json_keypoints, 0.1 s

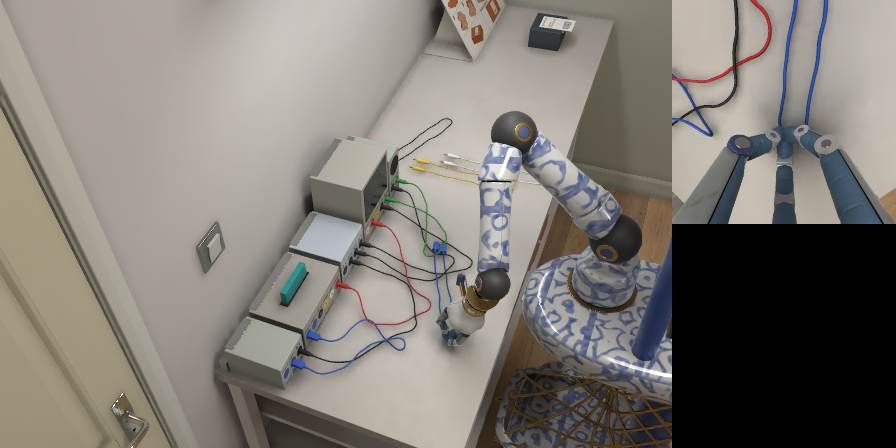R 364 225 837, 36 0 -93, -93 -1 -36, 0, tips 0 -5 147, 5 4 147, -5 4 146. Base. Camera 68 1230 2287, 35 -61 -71, -90 -43 -8
{"arm": {"points": [320.6, 224.6, 948.8, 372.9, 224.9, 840.3, 354.2, 224.6, 833.2], "thumb": [0.0, -4.6, 146.7], "index": [5.3, 3.9, 146.9], "middle": [-5.4, 4.1, 146.1]}, "base": [0.0, 0.0, 0.000]}

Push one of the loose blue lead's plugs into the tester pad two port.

{"arm": {"points": [320.8, 224.0, 948.6, 385.7, 224.9, 845.0, 341.4, 224.2, 828.0], "thumb": [0.0, 17.4, 132.6], "index": [-21.6, -12.4, 124.7], "middle": [19.7, -11.0, 125.6]}, "base": [0.2, 0.0, 0.000]}
